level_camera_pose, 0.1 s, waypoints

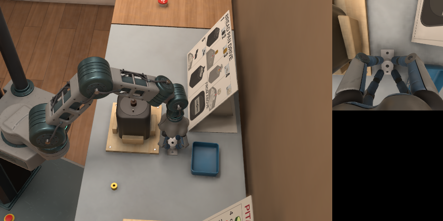R 63 1328 857, 0 100 0, 70 0 -71, 36, tips 0 -28 157, 27 0 158, 0 27 157, -28 0 158. Base. Camera 1360, 2 80 60, 100 -3 0
R516832464500600500570500429036t500500500i500500500m500500500r500500500 B500500500

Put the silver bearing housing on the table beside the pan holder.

R516823464500600500570500429045t500495501i505500500m500505500r495500500
